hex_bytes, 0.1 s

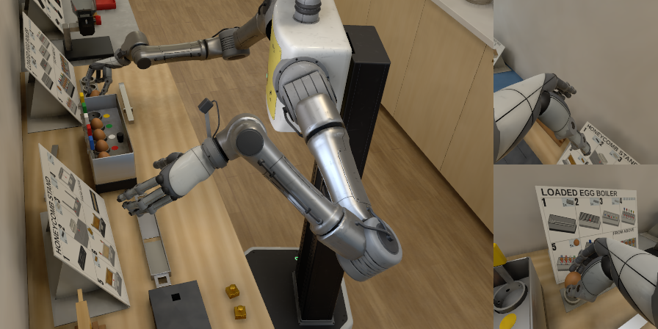R -479 1150 1713, -23 85 -47, -92 -4 38, 28, tips 15 26 134, 26 68 135, 6 74 136, -11 46 61. L -166 772 841, -76 56 33, 37 -5 93, 104, tips 9 10 133, 25 -112 135, 6 -113 135, -11 -113 131. Base. Camera 1267, 4 65 76, 100 -6 0

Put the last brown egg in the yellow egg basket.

8537A471F71C7E2942DEC80080D7F37FD7F27F58007F37F3800800800800800800800800800000800800800800800800800800800800800800800800800
